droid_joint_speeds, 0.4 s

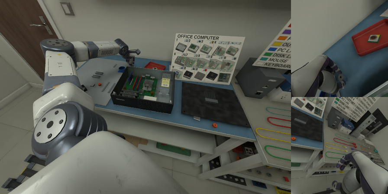R joints 120 78 -102 139 75 -79 63, 423 -268 186, 0 0 -100, 100 0 0, 37, tips 15 20 124, 24 73 125, 6 73 125, -10 40 66, -22 39 60. L joints 108 79 -124 73 79 -42 33, 553 657 38, 0 -1 -100, -86 -51 0, 8, tips 15 -31 125, 15 -63 126, 7 -44 74, -10 -40 66, -21 -39 59. Torso joints 597. Base. Head 45 48. Camera 105 56 507, 47 48 -74, 71 -70 0

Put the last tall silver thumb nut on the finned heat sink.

[0.00, 0.00, 0.00, 0.00, 0.00, 0.00, 0.00, 0.61, 0.000, 0.000, 0.000, 0.000, 0.000, 0.000, 0.000, 0.000, 0.000, 0.000, 0.000, 0.000, 0.000, 0.000, 0.000, 0.00, 0.00, 0.00, 0.00, 0.00, 0.00, 0.00, 1.00, 0.003, -0.024, -0.008, 0.003, 0.025, -0.008, 0.000, 0.000, -0.007, 0.000, -0.001, -0.006, -0.001, 0.000, -0.005, 0.000, 0.000, 0.000, 0.000, 0.00, 0.00]
